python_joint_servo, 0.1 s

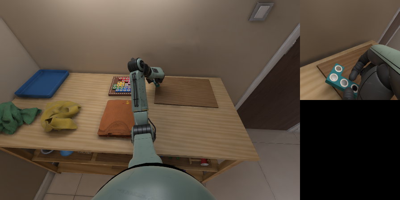R joints -11 41 86 -38 -97 65, 795 22 70, 28 2 -96, 44 -89 11, 9, tips 23 36 129, 24 74 131, 8 54 75, -13 51 67. Torso joints 466. Base. Camera 108 6 644, 66 5 -75, 8 -100 0
arm.servo_j([-0.200, 0.717, 1.493, -0.657, -1.693, 1.129])
arm.gripper.move(0.009)
arm.move_thumb(0.023, 0.036, 0.129)
arm.move_index(0.024, 0.074, 0.131)
arm.move_middle(0.008, 0.054, 0.075)
arm.move_ring(-0.013, 0.051, 0.067)
torso.move(0.466)
base.move(0.000, 0.000, 0.000)

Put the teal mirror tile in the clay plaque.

arm.servo_j([-0.222, 0.669, 1.571, -0.564, -1.602, 0.936])
arm.gripper.move(0.000)
arm.move_thumb(0.024, 0.050, 0.122)
arm.move_index(0.026, 0.059, 0.123)
